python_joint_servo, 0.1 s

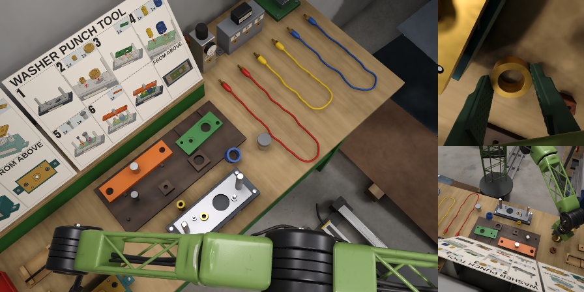R joints -17 78 34 0 67 84, 1142 323 15, 0 0 -100, 93 38 0, 45. Torso joints 794. Camera 817 308 1118, 15 -34 -93, -92 -39 0
arm.servo_j([-0.291, 1.367, 0.594, -0.001, 1.178, 1.474])
arm.gripper.move(0.045)
torso.move(0.794)

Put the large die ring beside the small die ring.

arm.servo_j([-0.291, 1.367, 0.592, -0.001, 1.179, 1.474])
arm.gripper.move(0.035)
